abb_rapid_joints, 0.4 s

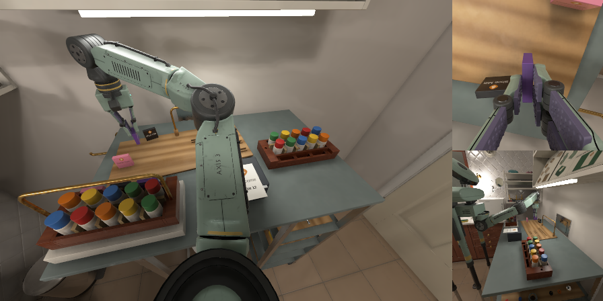R joints 10 113 -83 70 109 -103 43, 746 273 96, 2 0 -100, -34 94 0, 12. Torso joints 618. Base. Head -8 43. Camera 238 -11 419, 72 -10 -68, -13 -99 0
MoveAbsJ [10.0,112.7,-83.4,69.9,108.9,-102.9,43.2], vmax, fine, tool0;
g_MoveTo 11.7;
Set_torso [617.5];
Set_base [0.0,0.0,0.0];
Set_head [-7.7,43.1];

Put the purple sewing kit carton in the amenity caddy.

MoveAbsJ [25.3,114.4,-79.1,85.6,112.4,-100.7,62.1], vmax, fine, tool0;
g_MoveTo 9.8;
Set_base [0.0,-0.1,0.0];
